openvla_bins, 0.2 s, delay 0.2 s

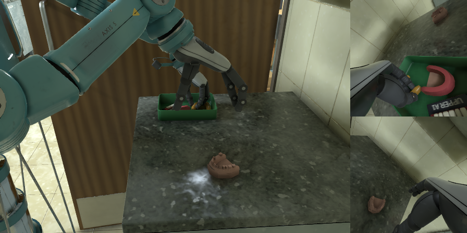R 63 -25 561, 1 87 49, 100 -4 4, 96, tips 15 -12 123, 21 106 124, 4 106 125. L 69 -45 985, 2 87 49, -87 -23 43, 8, tips 15 -35 125, 21 -58 125, 4 -57 125. Camera 461, -1 -87 -49

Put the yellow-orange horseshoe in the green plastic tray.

128 128 128 128 128 128 255 128 128 128 128 128 128 128 128 128 128 128 128 128 128 128 39 128 130 128 128 126 128 128 126 128
